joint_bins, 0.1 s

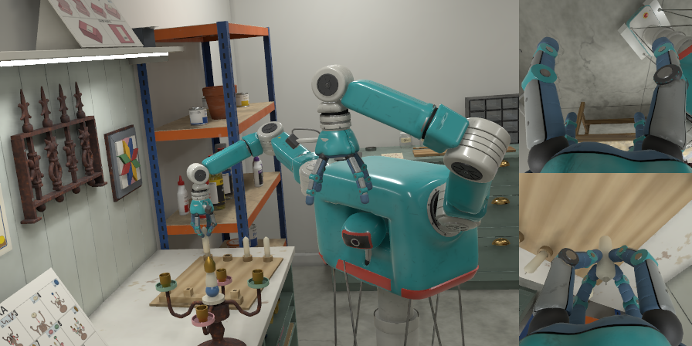R joints 77 120 -99 97 109 -70 43, 269 -658 170, 0 0 -100, 58 -82 0, 16, tips 0 -14 122, 15 0 122, 0 15 122, -15 0 122. L joints 122 72 -74 91 -54 115 -35, 384 274 490, 0 0 -100, 0 -100 0, 126, tips 0 73 123, 73 0 123, 0 -73 123, -73 0 123. Torso joints 443. Base. Camera 1085 1179 774, -49 -85 -20, -85 51 -9

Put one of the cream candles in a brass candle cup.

130 117 135 128 126 122 140 2 128 128 128 128 128 128 128 128 128 128 128 128 128 128 128 128 128 128 128 255 128 128 128 128 128 128 128 128 128 128 128 128 128 128 128 128
